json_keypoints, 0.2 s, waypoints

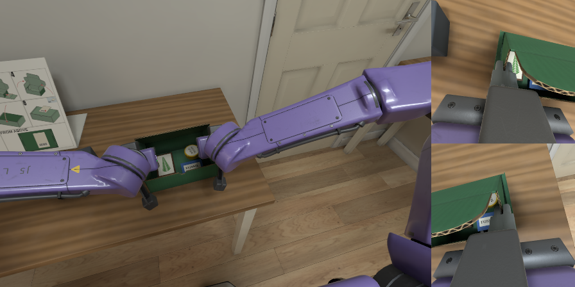R 501 -81 130, 70 5 -72, 4 -100 -3, 3. L 487 109 129, 70 5 -71, 10 -100 3, 3. Base. Camera 126 -16 571, 64 -13 -76, -21 -98 0
{"right": {"points": [417.2, -86.8, 216.2, 500.2, -69.3, 130.5, 501.1, -92.4, 129.8]}, "left": {"points": [403.5, 103.6, 215.2, 488.3, 98.0, 129.8, 486.2, 120.6, 129.1]}, "base": [0.0, 0.0, 0.000]}

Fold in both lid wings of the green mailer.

{"right": {"points": [409.0, -87.1, 226.0, 491.7, -62.9, 140.5, 493.2, -99.3, 139.4]}, "left": {"points": [405.2, 104.3, 215.8, 488.6, 96.9, 128.9, 486.2, 122.2, 128.1]}, "base": [0.2, 0.0, 0.000]}
